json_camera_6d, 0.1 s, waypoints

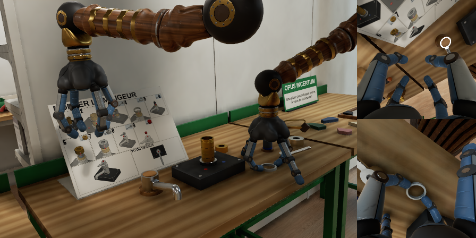R 297 162 1028, 7 97 24, -91 16 -37, 46, tips 0 -33 164, 138 0 164, 0 32 163, -138 0 164. L -238 24 840, 7 97 24, 72 -22 66, 70, tips 0 45 179, 44 0 179, 0 -44 179, -44 0 179. Base. Camera 427, -7 -97 -24
{"right": {"position": [0.297, 0.162, 1.028], "rotation": [0.399, 0.192, -0.897, -0.914, 0.160, -0.373], "gripper": 0.046, "thumb": [0.000, -0.033, 0.164], "index": [0.138, 0.000, 0.164], "middle": [0.000, 0.032, 0.163], "ring": [-0.138, 0.000, 0.164]}, "left": {"position": [-0.238, 0.024, 0.840], "rotation": [-0.687, -0.125, 0.715, 0.723, -0.216, 0.657], "gripper": 0.070, "thumb": [0.000, 0.045, 0.179], "index": [0.044, 0.000, 0.179], "middle": [0.000, -0.044, 0.179], "ring": [-0.044, 0.000, 0.179]}, "base": [0.000, 0.000, 0.000]}

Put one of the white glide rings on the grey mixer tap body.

{"right": {"position": [0.296, 0.153, 1.025], "rotation": [0.399, 0.192, -0.897, -0.914, 0.159, -0.373], "gripper": 0.030, "thumb": [0.000, -0.028, 0.160], "index": [0.131, 0.000, 0.170], "middle": [0.000, 0.026, 0.159], "ring": [-0.131, 0.000, 0.170]}, "left": {"position": [-0.239, 0.024, 0.841], "rotation": [-0.687, -0.126, 0.715, 0.723, -0.216, 0.657], "gripper": 0.070, "thumb": [0.000, 0.045, 0.180], "index": [0.045, 0.000, 0.179], "middle": [0.000, -0.045, 0.179], "ring": [-0.045, 0.000, 0.179]}, "base": [0.000, 0.000, 0.000]}
